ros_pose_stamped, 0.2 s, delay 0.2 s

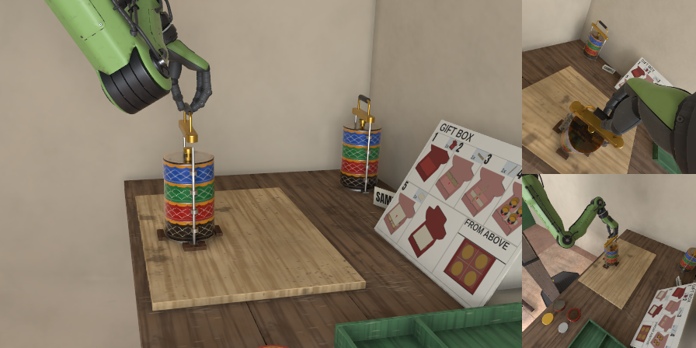R 430 -371 1109, -3 4 -100, 44 -90 -4, 10, tips 15 34 124, 21 60 125, 4 57 125, -13 54 122. Base. Camera -803 -597 1322, 96 5 -28, 6 -100 2
pose: {position: {x: 0.4297, y: -0.3715, z: 1.1090}, orientation: {x: -0.974, y: -0.226, z: 0.009, w: 0.021}}
gripper: {position: 0.0098}
thumb: {thumb_x: 0.0153, thumb_y: 0.0335, thumb_z: 0.1244}
index: {index_x: 0.0214, index_y: 0.0595, index_z: 0.1250}
middle: {middle_x: 0.0043, middle_y: 0.0571, middle_z: 0.1252}
ring: {ring_x: -0.0127, ring_y: 0.0539, ring_z: 0.1218}
base: {forward: 0.0000, left: 0.0000, turn_left: 0.000}

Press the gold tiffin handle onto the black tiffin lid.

pose: {position: {x: 0.4300, y: -0.3719, z: 1.1007}, orientation: {x: -0.974, y: -0.226, z: 0.012, w: 0.024}}
gripper: {position: 0.0000}
thumb: {thumb_x: 0.0143, thumb_y: 0.0547, thumb_z: 0.1164}
index: {index_x: 0.0207, index_y: 0.0484, index_z: 0.1210}
middle: {middle_x: 0.0046, middle_y: 0.0469, middle_z: 0.1201}
ring: {ring_x: -0.0122, ring_y: 0.0515, ring_z: 0.1206}
